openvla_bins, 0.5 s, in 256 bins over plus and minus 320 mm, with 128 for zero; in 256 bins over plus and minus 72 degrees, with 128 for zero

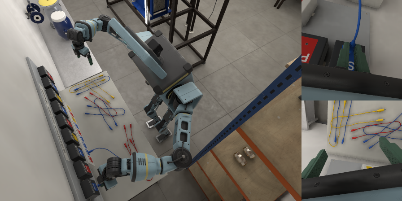R -464 -287 1274, -2 51 86, 83 49 -27, 110. L -251 425 932, -43 63 65, 51 76 -40, 11. Base. Camera 2128, -1 -47 -88

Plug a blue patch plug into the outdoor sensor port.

128 128 128 128 128 128 255 123 131 127 128 128 128 1 128 128 128
